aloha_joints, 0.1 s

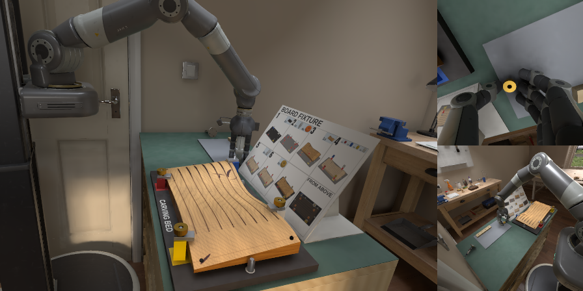R joints 36 59 29 83 -49 55 -64, 664 -184 33, 0 0 -100, 59 81 0, 29, tips 0 -27 176, 30 25 178, 0 25 178, -30 24 178. Torso joints 854. Base. Camera 71 -995 407, 49 81 -32, 87 -49 9
[0.633, 1.023, 0.513, 1.453, -0.858, 0.967, -1.110, 0.19, 0.000, -0.027, 0.176, 0.030, 0.025, 0.178, 0.000, 0.025, 0.178, -0.030, 0.024, 0.178, 0.854, 0.000, 0.000, 0.000]

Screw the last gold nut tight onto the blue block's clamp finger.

[0.634, 1.024, 0.514, 1.455, -0.861, 0.963, -1.105, 0.14, 0.000, -0.025, 0.176, 0.030, 0.020, 0.178, 0.000, 0.020, 0.178, -0.030, 0.020, 0.178, 0.855, 0.000, 0.000, 0.000]
